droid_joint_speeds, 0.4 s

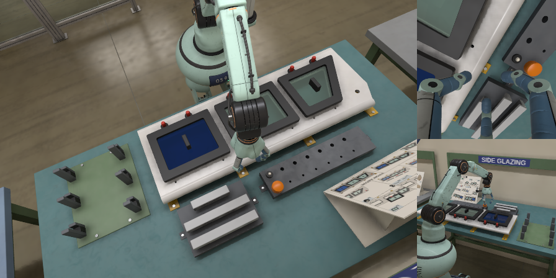R joints 16 30 79 3 62 -16, 534 -156 118, 0 0 -100, 100 -2 0, 55, tips 0 -36 147, 31 18 146, -31 18 146. Torso joints 232. Base. Camera 809 -328 866, -46 11 -88, 43 90 -11

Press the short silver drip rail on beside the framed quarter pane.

[0.01, 0.01, -0.01, 0.00, 0.01, -0.01, 0.61, 0.000, 0.000, 0.000, 0.000, 0.000, 0.000, 0.000, 0.000, 0.000, 0.000, 0.016, -0.048, 0.000]
